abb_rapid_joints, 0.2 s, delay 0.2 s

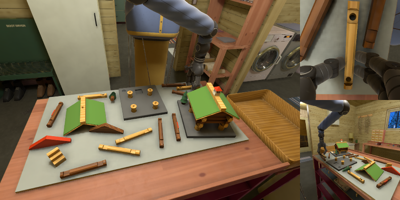R joints 93 -13 -114 106 -66 -4 14, 451 282 37, -1 0 -100, -97 -23 1, 13, tips 0 -19 176, 15 17 178, -15 17 178. Torso joints 816. Base. Camera 1296 -7 617, -76 1 -65, -2 100 5
MoveAbsJ [92.7,-13.3,-113.6,105.6,-65.9,-3.8,14.0], vmax, fine, tool0;
g_MoveTo 13.2;
Set_thumb [0.0,-19.0,176.1];
Set_index [15.2,16.7,177.9];
Set_middle [-15.2,16.7,177.8];
Set_torso [816.5];
Set_base [0.0,0.0,0.0];

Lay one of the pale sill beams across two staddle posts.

MoveAbsJ [95.0,-11.5,-111.2,108.0,-67.3,-2.0,14.9], vmax, fine, tool0;
g_MoveTo 0.3;
Set_thumb [0.0,-9.6,172.4];
Set_index [15.2,9.5,175.3];
Set_middle [-15.2,9.6,175.2];
